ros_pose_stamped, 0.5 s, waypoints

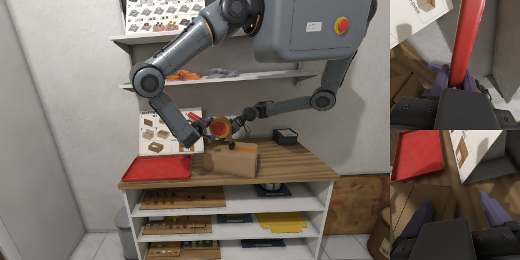R 379 166 121, 22 76 -61, 96 -29 -2, 94. L 328 266 233, 79 -61 -1, -29 -39 87, 26. Base. Camera -607 518 545, 92 -18 -34, -22 -97 -7
right_pose: {position: {x: 0.3791, y: 0.1660, z: 0.1214}, orientation: {x: -0.723, y: -0.532, z: -0.348, w: 0.270}}
right_gripper: {position: 0.0937}
left_pose: {position: {x: 0.3278, y: 0.2663, z: 0.2331}, orientation: {x: 0.694, y: 0.145, z: 0.461, w: 0.533}}
left_gripper: {position: 0.0263}
base: {forward: 0.0000, left: 0.0000, turn_left: 0.000}

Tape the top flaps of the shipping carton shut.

right_pose: {position: {x: 0.3757, y: 0.1631, z: 0.1118}, orientation: {x: -0.724, y: -0.540, z: -0.345, w: 0.255}}
right_gripper: {position: 0.0936}
left_pose: {position: {x: 0.3708, y: 0.3278, z: 0.2267}, orientation: {x: 0.695, y: 0.143, z: 0.466, w: 0.529}}
left_gripper: {position: 0.0000}
base: {forward: -0.0002, left: 0.0001, turn_left: 0.000}
